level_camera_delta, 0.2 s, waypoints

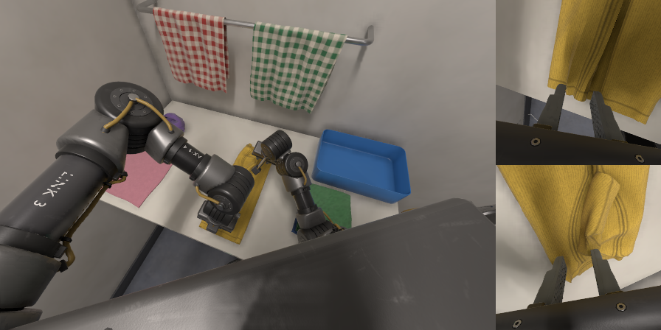R 64 621 449, -11 91 41, -91 -26 33, 33. L -112 625 185, -24 97 10, 90 26 -34, 33. Base. Head -15 56. Camera 682, 0 83 56, 100 0 0

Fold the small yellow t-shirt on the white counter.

R500495500 L499495500 B500500500 E500500
